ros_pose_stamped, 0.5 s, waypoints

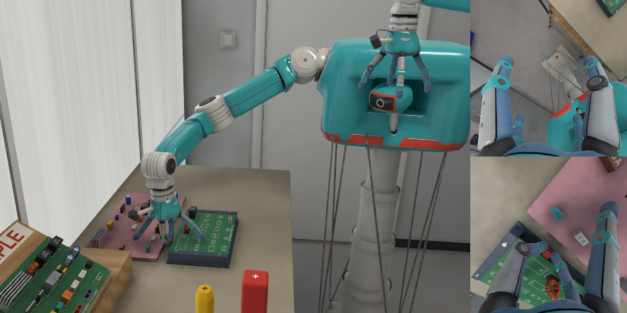R 444 -586 881, 0 9 -100, -100 -8 0, 10, tips 0 -12 123, 91 0 113, 0 12 123, -91 0 112. L 350 -56 1304, 0 0 -100, 0 -100 0, 126, tips 0 73 123, 73 0 123, 0 -73 123, -73 0 123. Base. Camera 1424 -225 1512, -92 -17 -35, -19 98 2
right_pose: {position: {x: 0.4438, y: -0.5859, z: 0.8813}, orientation: {x: -0.735, y: 0.677, z: 0.031, w: 0.031}}
right_gripper: {position: 0.0105}
right_thumb: {thumb_x: 0.0000, thumb_y: -0.0118, thumb_z: 0.1234}
right_index: {index_x: 0.0911, index_y: 0.0000, index_z: 0.1130}
right_middle: {middle_x: 0.0000, middle_y: 0.0121, middle_z: 0.1229}
right_ring: {ring_x: -0.0907, ring_y: 0.0000, ring_z: 0.1125}
left_pose: {position: {x: 0.3498, y: -0.0560, z: 1.3038}, orientation: {x: 1.000, y: 0.000, z: -0.001, w: 0.000}}
left_gripper: {position: 0.1261}
left_thumb: {thumb_x: 0.0000, thumb_y: 0.0727, thumb_z: 0.1231}
left_index: {index_x: 0.0728, index_y: 0.0000, index_z: 0.1231}
left_middle: {middle_x: 0.0000, middle_y: -0.0728, middle_z: 0.1231}
left_ring: {ring_x: -0.0728, ring_y: 0.0000, ring_z: 0.1231}
base: {forward: 0.0000, left: 0.0000, turn_left: 0.000}

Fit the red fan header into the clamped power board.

right_pose: {position: {x: 0.4437, y: -0.5839, z: 0.8904}, orientation: {x: -0.735, y: 0.677, z: 0.028, w: 0.025}}
right_gripper: {position: 0.0000}
right_thumb: {thumb_x: 0.0000, thumb_y: -0.0103, thumb_z: 0.1230}
right_index: {index_x: 0.0929, index_y: 0.0000, index_z: 0.1117}
right_middle: {middle_x: 0.0000, middle_y: 0.0099, middle_z: 0.1218}
right_ring: {ring_x: -0.0908, ring_y: 0.0000, ring_z: 0.1124}
left_pose: {position: {x: 0.3498, y: -0.0560, z: 1.3038}, orientation: {x: 1.000, y: 0.000, z: 0.000, w: 0.000}}
